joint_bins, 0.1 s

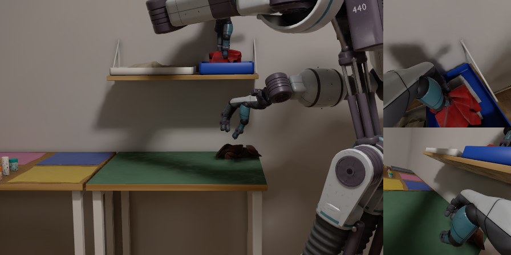R joints 31 54 -55 133 -9 -69 89, 538 -156 899, 35 18 -92, 93 -20 31, 44, tips 21 26 153, 30 90 154, 6 91 154. L joints 97 1 -74 79 65 -82 33, 682 -292 1179, -11 12 -99, -72 67 17, 0, tips 20 -44 154, 30 -64 155, 6 -63 155. Torso joints 541. Base. Camera -784 1398 1202, 69 -71 -14, -72 -70 -1

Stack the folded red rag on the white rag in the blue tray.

128 128 128 128 128 128 128 94 128 128 128 128 128 128 128 128 128 127 128 128 128 127 130 128 0 128 128 128 128 128 128 128 128 128 128 128 128 128
